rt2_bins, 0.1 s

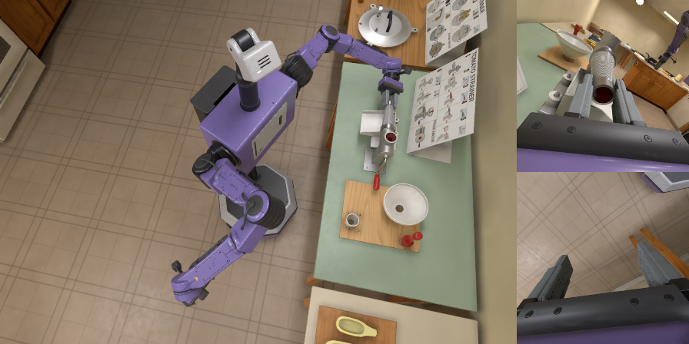R 247 -568 168, 0 0 -100, 0 100 0, 94. L 403 480 171, 44 -90 0, -84 -41 35, 30. Base. Camera 486 -447 1378, -27 27 -93, 79 61 -5

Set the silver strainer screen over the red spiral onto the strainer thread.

0 128 128 128 128 128 128 0 128 127 128 128 128 128 199 128 128 128
